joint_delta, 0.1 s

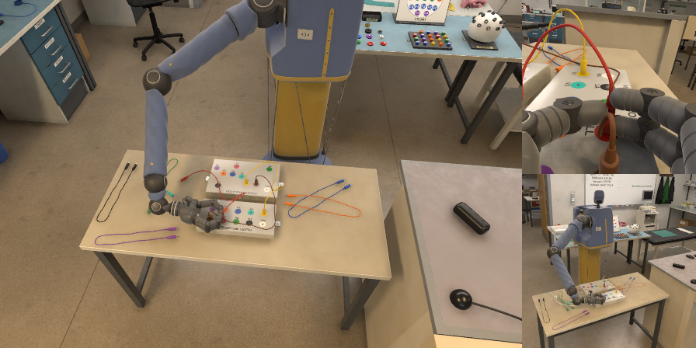R joints 59 56 -91 63 -11 73 137, 825 -396 65, 10 99 -13, 99 -10 2, 1, tips 0 -13 160, 15 10 160, -15 12 163. Torso joints 727. Base. Camera 1591 -227 1249, -64 -1 -77, -1 100 0

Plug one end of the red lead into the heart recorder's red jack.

R500497495494499501497499t500525481i500481487m500476484 B500500500
